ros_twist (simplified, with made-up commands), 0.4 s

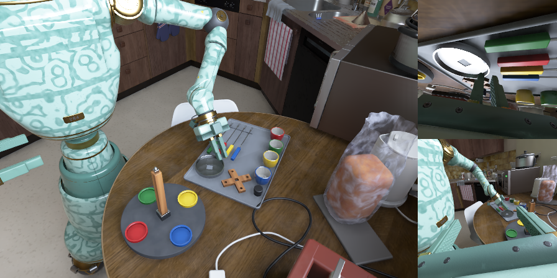R 376 -107 262, -22 97 -7, 97 22 11, 110. L 409 388 35, 63 3 -78, -6 100 0, 14. Base. Camera 938 8 648, -65 41 -64, 52 85 1

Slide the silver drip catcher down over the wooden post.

right_twist: {linear: {x: 0.000, y: 0.000, z: 0.000}, angular: {x: 0.00, y: 0.00, z: 0.00}}
right_gripper: {position: 0.110}
left_twist: {linear: {x: 0.002, y: 0.001, z: -0.025}, angular: {x: 0.00, y: 0.00, z: 0.00}}
left_gripper: {position: 0.014}
cmd_vel: {linear: {x: 0.000, y: 0.000}, angular: {z: 0.000}}
